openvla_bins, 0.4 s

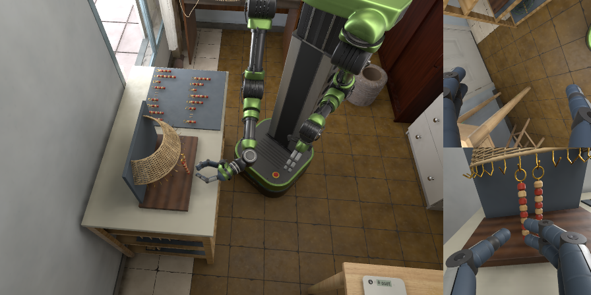R -101 108 1361, -99 1 12, 6 -84 54, 17, tips 0 -18 145, 12 17 147, -12 16 146. L 354 77 1483, -32 79 52, 51 -32 80, 126, tips 0 75 145, 12 -74 147, -12 -74 146. Base. Camera 1340, 0 -51 -86

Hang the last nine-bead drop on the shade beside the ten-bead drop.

125 128 145 117 105 76 35 128 128 128 128 128 128 128 128 128 128 128 128 128 128 128 255 128 128 128 128 128 128 128 128 128 128 128 128
